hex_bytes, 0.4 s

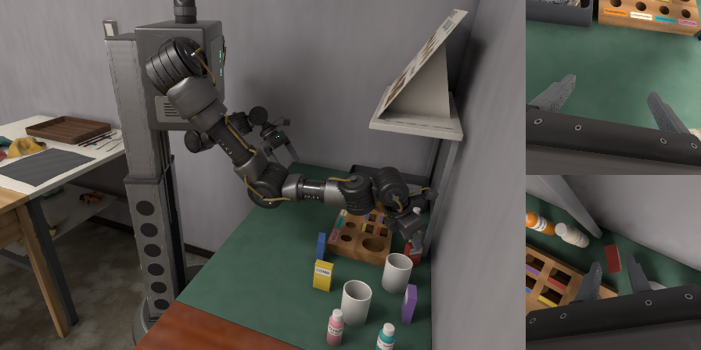R 410 573 746, 48 87 12, 25 0 -97, 38. L 103 545 1168, 55 75 -36, -54 0 -84, 110. Base. Camera 668, 1 45 89, 100 -1 0

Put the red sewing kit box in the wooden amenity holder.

7E17FB950800800800B20800800800800800800000800800800
